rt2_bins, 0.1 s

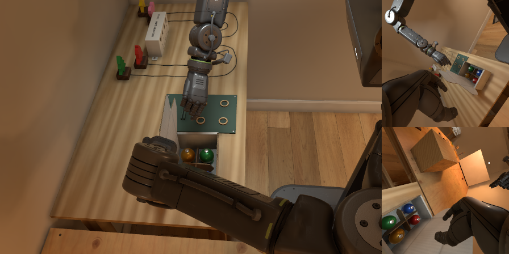R 487 28 255, 37 7 -93, -18 98 0, 16, tips 12 19 105, 13 60 105, 6 37 62, -8 33 56, -18 33 50. L 510 297 389, 34 -4 -94, 13 99 0, 24, tips 13 -14 104, 13 -65 105, 5 -36 62, -9 -34 56, -18 -32 50. Base. Camera 344 646 983, 15 -61 -78, -99 -12 -10

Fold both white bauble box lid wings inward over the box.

0 129 115 126 130 128 126 177 128 128 128 128 128 128 128 128 128 128 128 128 128 128 128 132 119 115 127 125 125 178 128 128 128 128 128 128 128 128 128 128 128 128 128 128 128 128 128 128
